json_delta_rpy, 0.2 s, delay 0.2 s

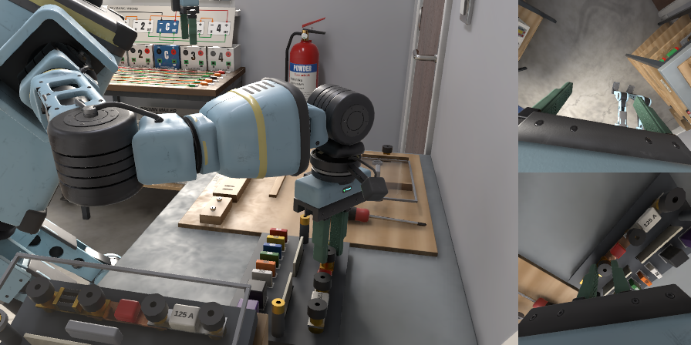R 429 -576 861, -2 -1 -100, -92 -38 2, 24. L 418 369 1046, 0 0 -100, 0 -100 0, 110. Base. Camera 128 -1147 1255, 29 87 -39, 95 -32 0

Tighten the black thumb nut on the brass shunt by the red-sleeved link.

{"right": {"position": {"x": -0.7, "y": 0.0, "z": 0.1}, "rotation": {"roll": 0.0, "pitch": 0.1, "yaw": -1.3}, "grip": 0.18}}
